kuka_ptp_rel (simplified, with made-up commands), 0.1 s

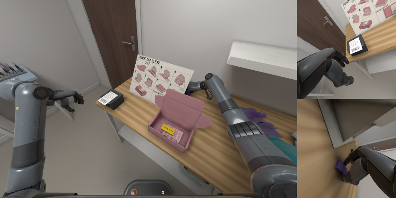R joints 42 36 -12 56 79 -59 -93, 751 -329 19, 53 -4 -85, 25 96 11, 15, tips 16 22 123, 25 64 125, 6 44 75, -13 40 67. L joints 4 34 22 126 49 -98 -6, 484 397 145, 0 -1 -100, -97 26 0, 42, tips 17 -17 123, 26 -76 124, 6 -76 125, -15 -76 121. Torso joints 607. Base. Head 0 46. Camera 131 0 563, 70 0 -72, 0 -100 0

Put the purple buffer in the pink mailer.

R: PTP_REL {A1 -0.07, A2 0.23, A3 0.04, A4 0.62, A5 -0.11, A6 -0.23, A7 0.55}
R: GRIP(12.5)
L: GRIP(42.7)
